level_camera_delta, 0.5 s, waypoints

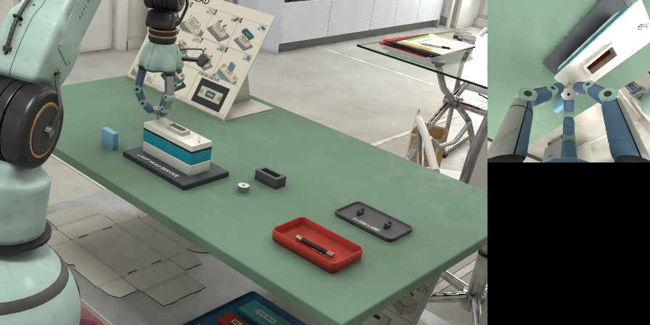R -132 532 1487, 0 100 1, -47 1 -88, 19, tips 0 -17 146, 16 8 147, -15 9 147. Base. Camera 629, 4 40 92, 99 -10 0

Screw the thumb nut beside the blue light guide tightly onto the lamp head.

R500510500500494500485t500508496i490493494m511493495 B500500500
